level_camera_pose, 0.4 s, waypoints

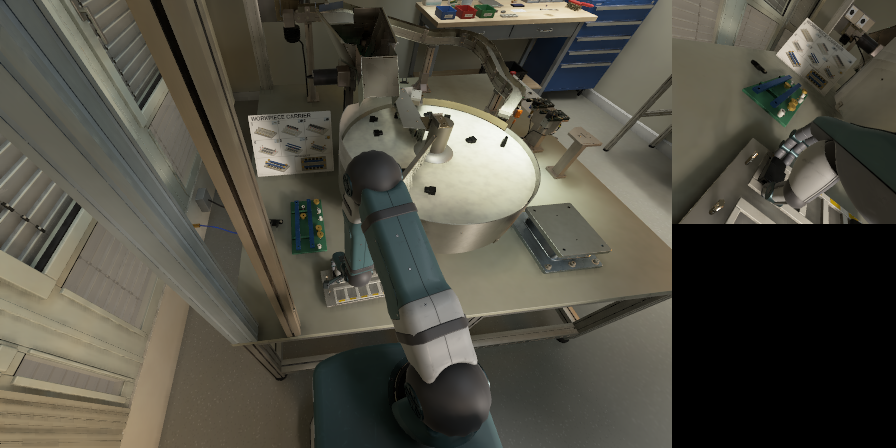R 4 882 469, -11 99 0, -19 -2 98, 36, tips 16 19 125, 24 70 126, 7 70 125. Base. Camera 919, 0 79 62, 100 0 0
R501721367489599500481498598036t500500500i500500500m500500500 B500500500

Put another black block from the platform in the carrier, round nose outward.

R506714369490599505485494599072t500484500i500520499m500520500
